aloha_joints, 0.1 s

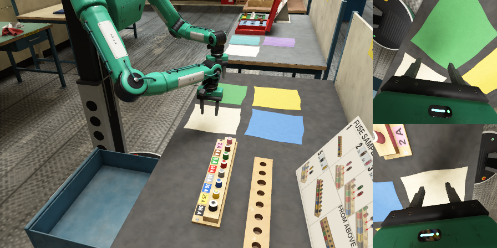R joints 34 23 -63 89 40 -87 -37, 515 -98 896, -1 0 -100, -100 -2 1, 55. L joints 19 33 -41 103 37 -95 -21, 486 220 936, 0 0 -100, 89 46 0, 71. Torso joints 886. Base. Camera 738 -1209 1555, -24 81 -54, 96 27 -3
[0.336, 0.576, -0.720, 1.800, 0.648, -1.660, -0.368, 0.65, 0.589, 0.401, -1.094, 1.549, 0.704, -1.522, -0.651, 0.50, 0.886, 0.000, 0.000, 0.000]

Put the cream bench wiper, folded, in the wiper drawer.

[0.387, 0.512, -0.797, 1.735, 0.626, -1.641, -0.463, 0.60, 0.585, 0.388, -1.099, 1.505, 0.695, -1.491, -0.668, 0.50, 0.886, 0.000, 0.000, 0.000]
